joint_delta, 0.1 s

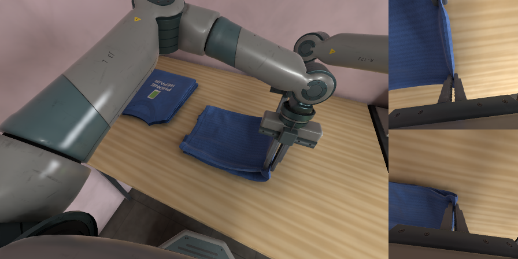R joints 102 31 -108 90 -70 85 -114, 606 -174 71, -21 0 -98, -18 -98 4, 7. L joints 103 -2 -103 99 113 -73 85, 419 -141 73, -21 -1 -98, -17 -98 5, 7. Torso joints 607. Base. Head 15 50. Camera 131 18 527, 62 17 -77, 26 -97 0

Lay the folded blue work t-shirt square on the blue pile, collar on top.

R527483499490522522507499 L518522522514518489495498 B500500500
